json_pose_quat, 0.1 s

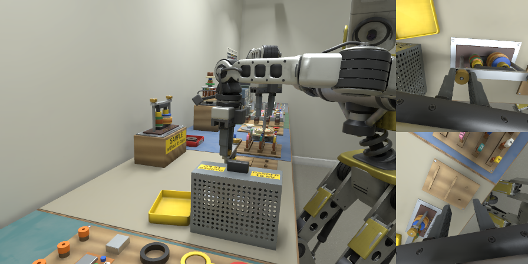R 285 -181 196, 0 0 -100, -98 -21 0, 41. L 510 54 132, 0 0 -100, -65 -76 0, 24. Base. Camera 738 704 335, -22 -95 -22, -98 22 2
{"right": {"position": [0.285, -0.181, 0.196], "rotation": [0.000, 0.778, -0.629, 0.002], "gripper": 0.041}, "left": {"position": [0.510, 0.054, 0.132], "rotation": [0.001, -0.939, 0.344, 0.000], "gripper": 0.024}, "base": [0.000, 0.000, 0.000]}

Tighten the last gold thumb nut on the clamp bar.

{"left": {"position": [0.510, 0.055, 0.132], "rotation": [0.001, -0.935, 0.355, 0.000], "gripper": 0.014}}
